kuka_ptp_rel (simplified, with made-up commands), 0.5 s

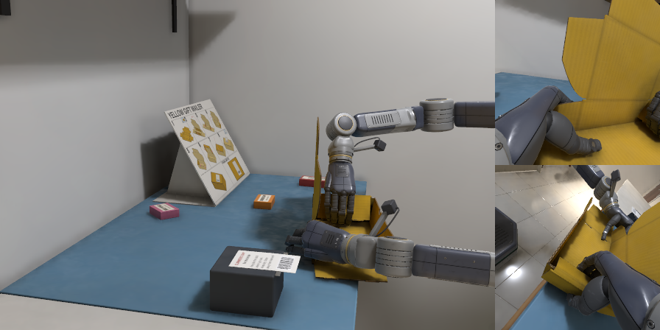R joints 21 85 -92 45 117 -75 -74, 593 -105 839, 0 -12 -99, -7 99 -12, 31, tips 15 24 124, 20 72 124, 4 68 124, -13 73 122, -28 81 109. L joints 40 40 -58 65 107 -28 -26, 666 108 845, 31 -81 -50, -90 -8 -42, 37, tips 29 2 124, 22 -52 126, 5 -48 112, -12 -85 122, -27 -87 109. Torso joints 493. Base. Camera 609 1221 1253, 18 -96 -21, -98 -18 1

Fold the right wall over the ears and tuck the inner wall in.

R: PTP_REL {A1 1.56, A2 -1.25, A3 1.81, A4 -0.18, A5 1.38, A6 -0.38, A7 -2.45}
R: GRIP(16.4)
L: PTP_REL {A1 0.09, A2 -0.04, A3 -0.09, A4 0.15, A5 -0.10, A6 0.05, A7 0.10}
L: GRIP(22.1)
